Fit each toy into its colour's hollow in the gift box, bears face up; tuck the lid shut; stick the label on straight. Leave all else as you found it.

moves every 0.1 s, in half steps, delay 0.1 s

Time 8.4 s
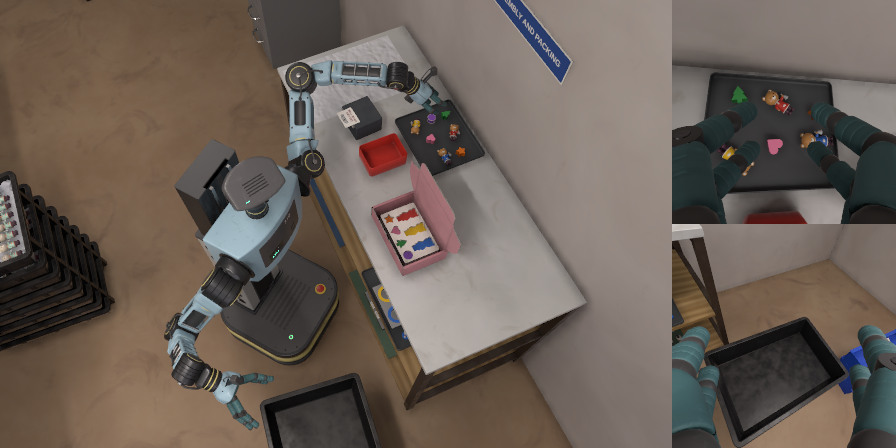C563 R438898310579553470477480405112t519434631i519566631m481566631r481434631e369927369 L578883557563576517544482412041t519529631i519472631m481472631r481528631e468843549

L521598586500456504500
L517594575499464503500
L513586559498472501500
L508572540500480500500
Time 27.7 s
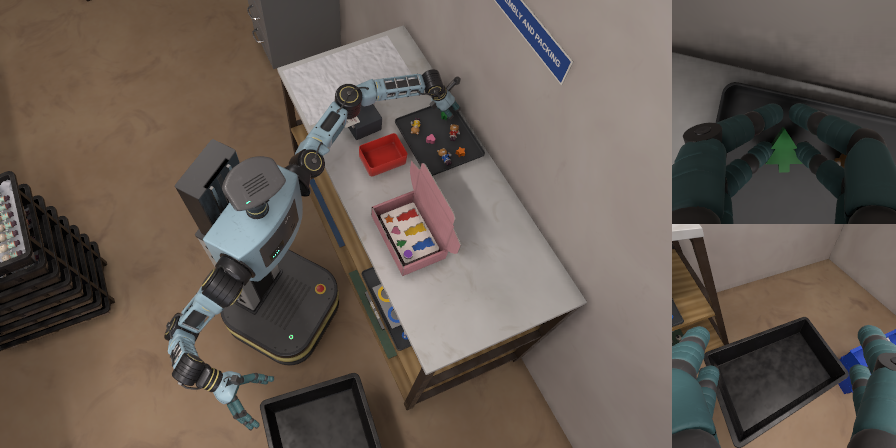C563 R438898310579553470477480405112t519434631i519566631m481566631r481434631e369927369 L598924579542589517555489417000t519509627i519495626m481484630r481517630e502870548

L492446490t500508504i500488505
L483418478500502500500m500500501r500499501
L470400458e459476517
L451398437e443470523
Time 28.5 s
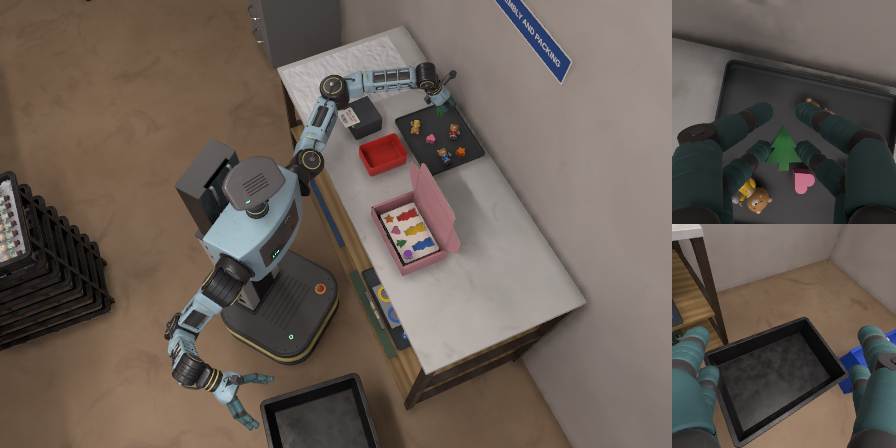C563 R438898310579553470477480405112t519434631i519566631m481566631r481434631e369926369 L587900564543589516554490416017t519516631i519484631m481482632r481518632e486861553

L420440393497506503500
L420440393r500496499e449488506
L420440393498506501500m500504499e456490503
L422442392498506501500e467494502
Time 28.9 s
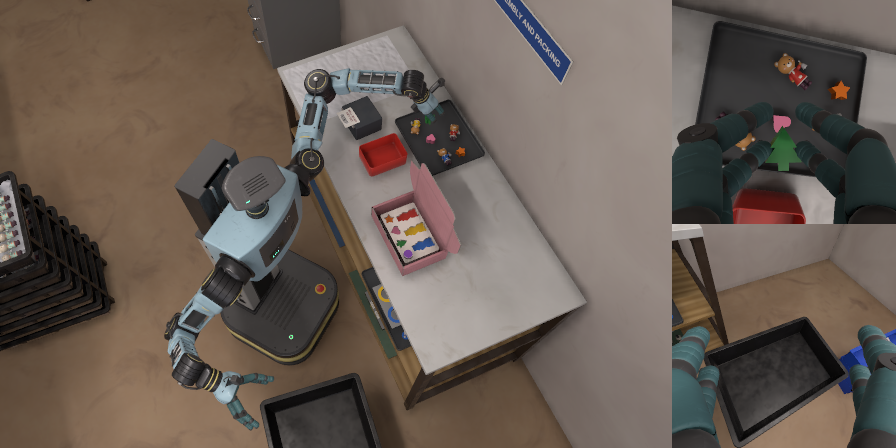C563 R438898310579553470477480405112t519434631i519566631m481566631r481434631e369926369 L574890547543589515552490415017t519516631i519484631m481482632r481518632e477858554

L422442392499506503500
L422442392499506503500
L423444390499506503500m500505498r500496498
L424448387499506503500
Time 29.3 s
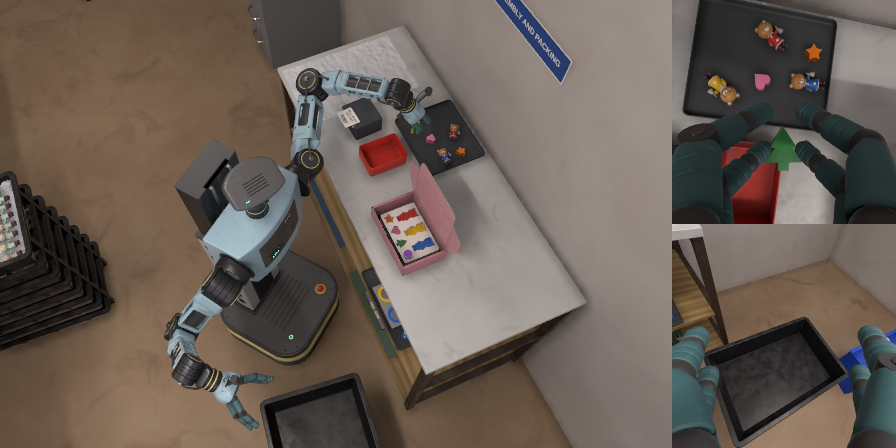C563 R438898310579553470477480405112t519434631i519566631m481566631r481434631e369927369 L561880529543589514549490413017t519516631i519484631m481482632r481517632e473857554

L428456381499506503500
L435468377499506503500e535480491
L446484371498506501500m500505499r500495499e541462483
L456500365496506501500e549450476
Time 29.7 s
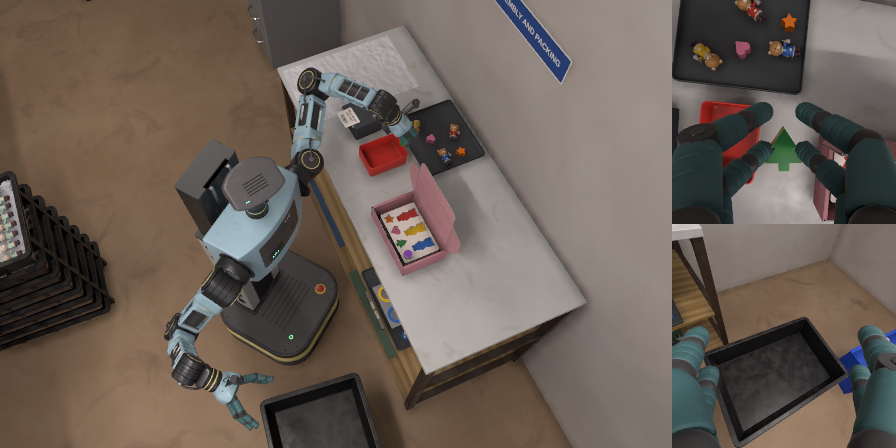C563 R438898310579553470477480405112t519434631i519566631m481566631r481434631e369927369 L549873510544589513546490412017t519516631i519484631m481483631r481518631e478853553

L468518361497506503500e567448467
L479536363497506503500e576446457
L492552364497506503500m500506498e572436446
L503562369496506501500r500494498e569430434
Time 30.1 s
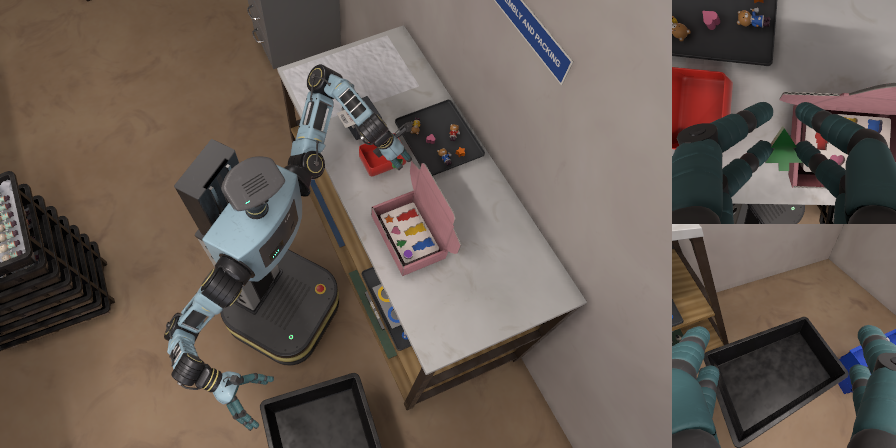C563 R438898310579553470477480405112t519434631i519566631m481566631r481434631e369927369 L544875488544589512544491411017t519516631i519484631m481482631r481518631e489843546

L508570371496506501500e564422419
L513574374496506501500
L514578376496506501500m500506498
L516580377496506501500e572448384
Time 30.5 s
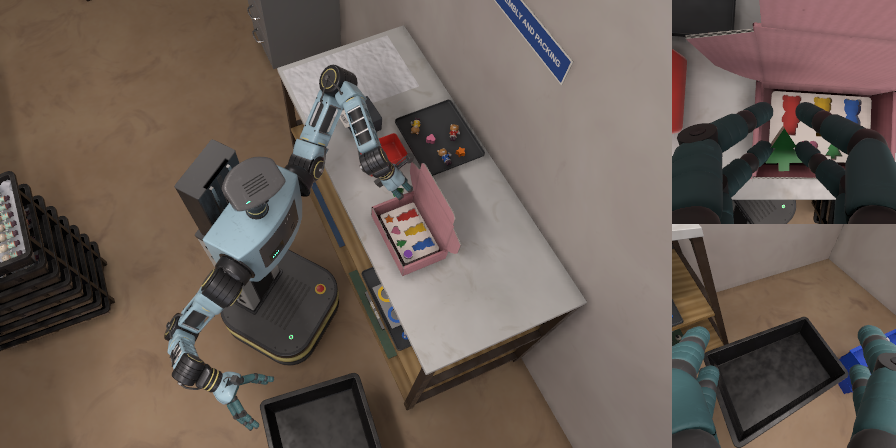C563 R438898310579553470477480405112t519434631i519566631m481566631r481434631e369927369 L546887467544589512542491410017t519516631i519484631m481483631r481517631e499829530

L513580384496506501500e582480393
L512576400496506500500e587510408
L509570422m500507498r500493498e578528433
L506562447e564536455
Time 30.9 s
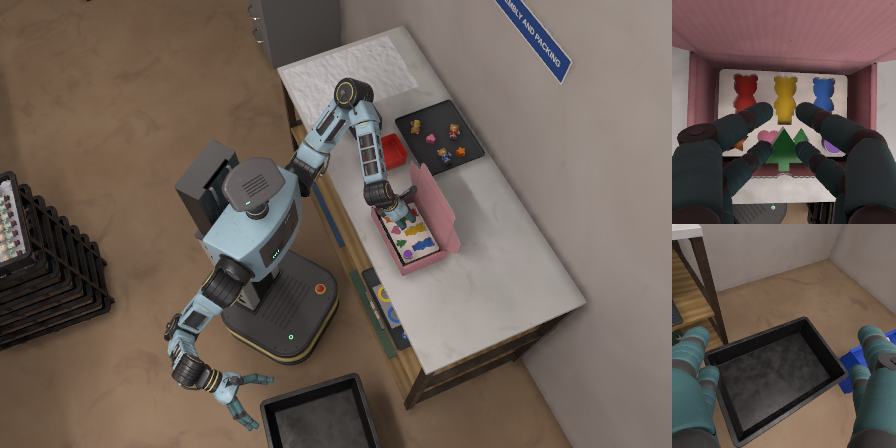C563 R438898309579553470477480405112t519434631i519566631m481566631r481434631e369927369 L548899448544589511540491409017t519516631i519484631m481483631r481517631e512827512

L502546470496502501500e545534477
L500528487
hold
hold
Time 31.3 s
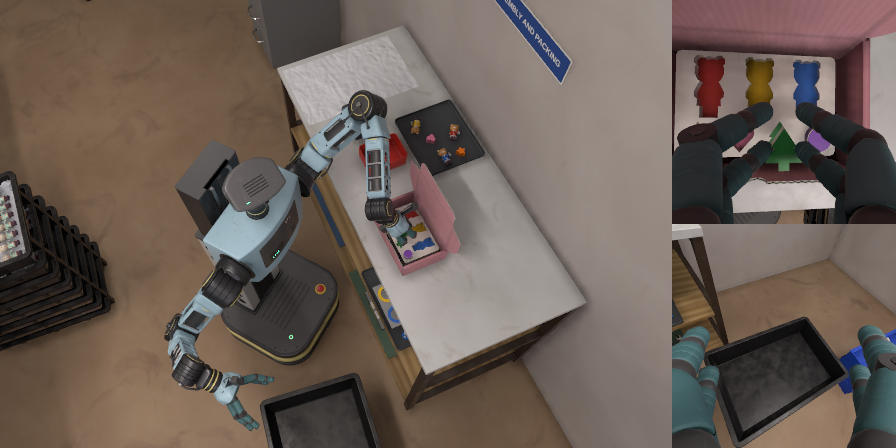C563 R438898309579553470477480405112t519434631i519566631m481566631r481434631e369927369 L548907443544589509539490408017t519516631i519484631m481483631r481517631e518831509

hold
hold
Lm500508497
hold
L500498504r500492498
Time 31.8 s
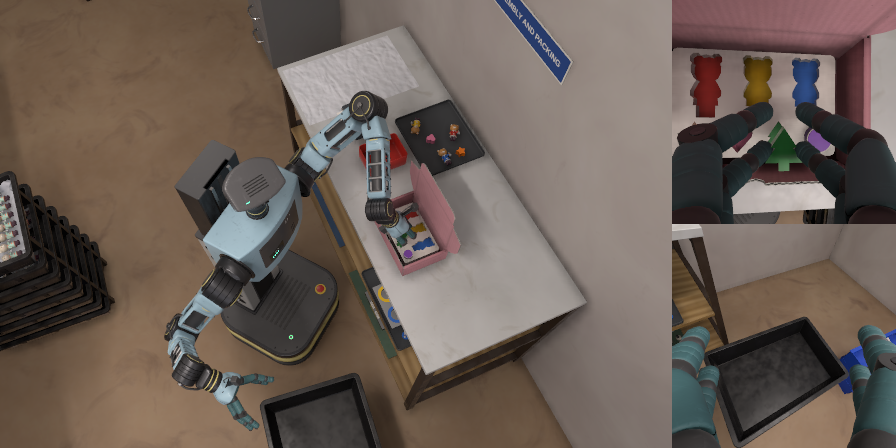C563 R438898309579553470477480405112t519434631i519566631m481566631r481434631e369927369 L548907443544590509539490408017t519516631i519484631m481483631r481517631e518831509

hold
hold
L499500503
hold
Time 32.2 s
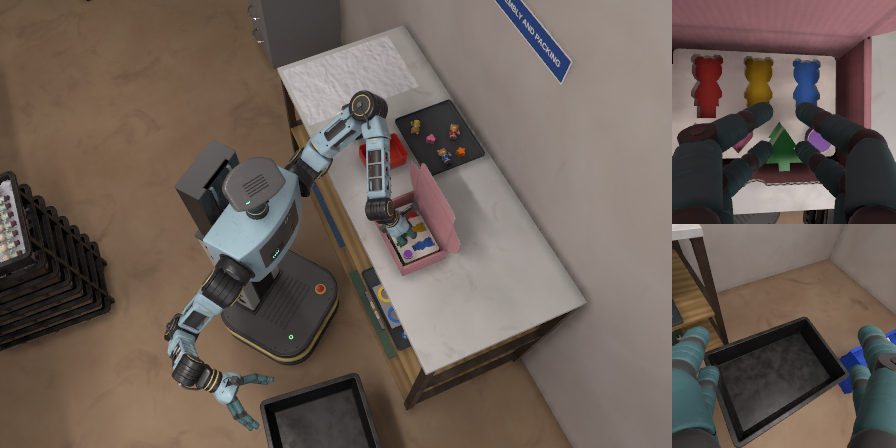C563 R438898309579553470477480405112t519434631i519566631m481566631r481434631e369927369 L549907443544590509539490408017t519516631i519484631m481483631r481517631e518831510

hold
L499510503
L499522503e513516501
L499534503r500491497e523528500
L499540503e523528500
L499536503m500508498
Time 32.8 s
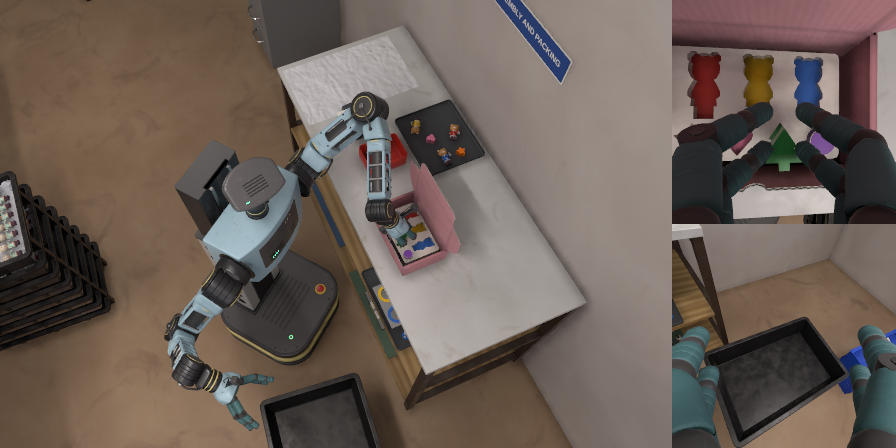C563 R438898309579553470477480405112t519434631i519566631m481566631r481434631e369927369 L549911443544589509539490408017t519516631i519484631m481483631r481517631e520835509

L498528501
L498516501
Lr500491497
hold
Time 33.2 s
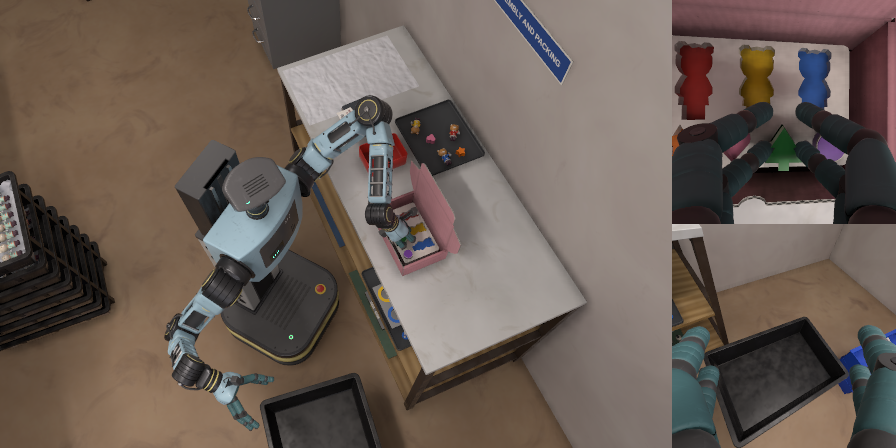C563 R438898309579553470477480405112t519434631i519566631m481566631r481434631e369927369 L549915443544589509539490408017t519516631i519484631m481483631r481517631e522836508

Lm500509497
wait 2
L498498501499498498500
L498500501501496497500e508508497
L498504501e512514498
